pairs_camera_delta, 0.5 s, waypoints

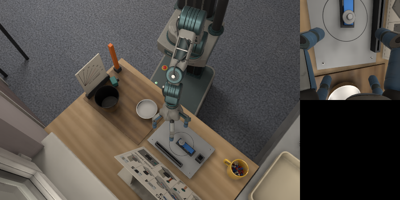R 100 126 1368, 1 66 75, -100 3 -1, 134, tips 0 -76 157, 76 0 158, 0 76 157, -76 0 158. Base. Camera 1405, -5 -41 -91

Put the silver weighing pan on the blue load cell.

position x=-114 y=-94 z=+66 rotation rx=+14.9 ry=+1.2 rz=-1.9 grip=+1 thumb thumb_x=+0 thumb_y=+0 thumb_z=+0 index index_x=+1 index_y=+0 index_z=+0 middle middle_x=+0 middle_y=+0 middle_z=+0 ring ring_x=-1 ring_y=+0 ring_z=+0 | base forward=+0 left=+0 turn_left=+0.0
